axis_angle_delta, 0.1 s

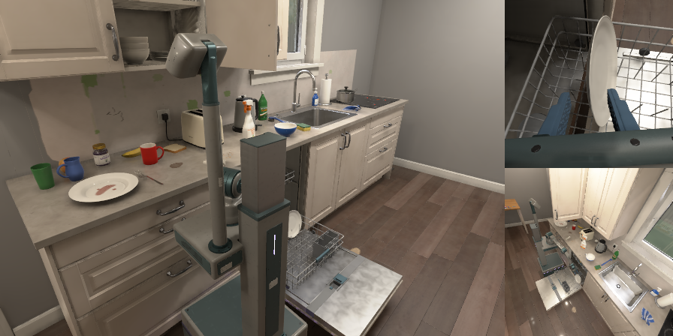R 329 -643 382, 21 -67 -72, -95 -32 2, 44. Base. Camera -805 620 1508, 69 -60 -40, -66 -75 -1

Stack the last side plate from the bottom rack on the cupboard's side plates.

position: 0.3 -1.5 -1.6; rotation: 0.02 0.00 -1.00 0.5
base: 0.0 0.0 0.0
